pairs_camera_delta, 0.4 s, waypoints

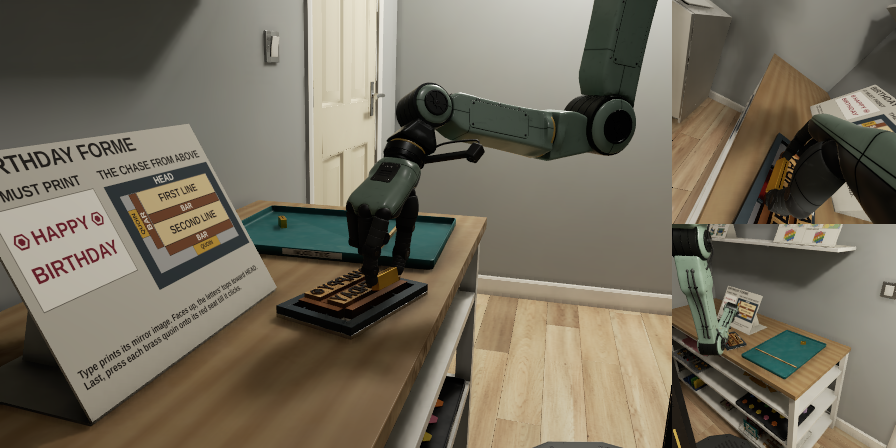R 72 67 904, -4 97 23, -59 16 -79, 33, tips 20 21 149, 19 91 150, 8 54 75, -13 51 67. Base. Camera 349, 0 -97 -24

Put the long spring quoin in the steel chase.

position x=+0 y=+4 z=+1 rotation rx=-0.2 ry=-0.1 rz=+0.0 grip=-15 thumb thumb_x=+0 thumb_y=+11 thumb_z=-1 index index_x=+1 index_y=-10 index_z=-1 middle middle_x=+0 middle_y=+0 middle_z=+1 ring ring_x=+0 ring_y=+0 ring_z=+0 | base forward=+0 left=+0 turn_left=+0.0
